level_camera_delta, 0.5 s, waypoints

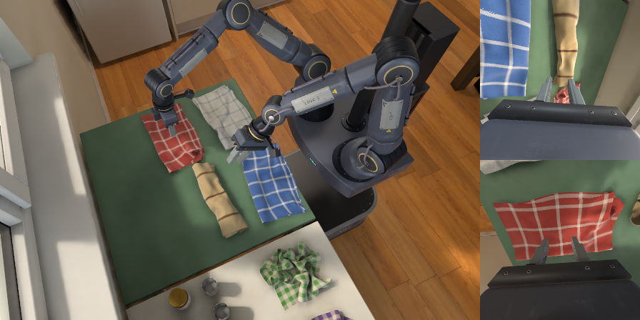R -278 1003 680, -6 100 -4, 45 0 -90, 46. L -41 944 514, -52 82 -23, -75 -57 -33, 31. Base. Camera 1867, -3 88 48, 100 3 0

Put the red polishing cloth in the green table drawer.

R501550502503501495500 L500500500
